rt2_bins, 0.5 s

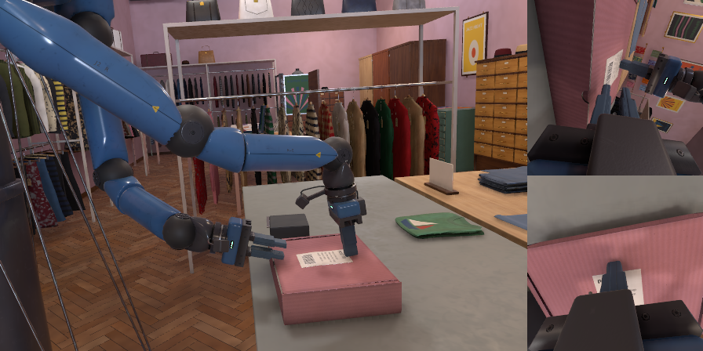R 668 -45 79, 13 0 -99, 1 -100 0, 0. L 508 -45 96, 96 -2 -27, 27 -1 96, 16. Base. Camera 429 -891 430, 6 98 -19, 99 -8 -7

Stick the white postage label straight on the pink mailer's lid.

0 129 128 127 128 128 128 255 104 130 124 129 139 109 232 128 128 128
